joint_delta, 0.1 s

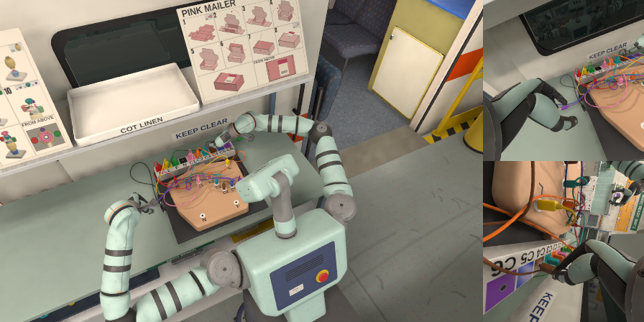R joints 126 52 -88 81 -56 39 78, 691 32 94, 66 32 -67, -43 90 1, 0, tips 13 30 105, 14 45 106, 5 36 62. L joints 150 131 -81 123 142 -100 81, 428 364 200, 9 -42 -91, -98 -20 0, 16, tips 13 -19 104, 13 -59 105, 5 -36 62. Torso joints 59. Base. Camera -220 322 1096, 58 -27 -76, -44 -90 -2

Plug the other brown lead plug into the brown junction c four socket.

R499500500499500500500500t503522490i505477489m500500497 Lt500500500i500501500m500500500 B500500500
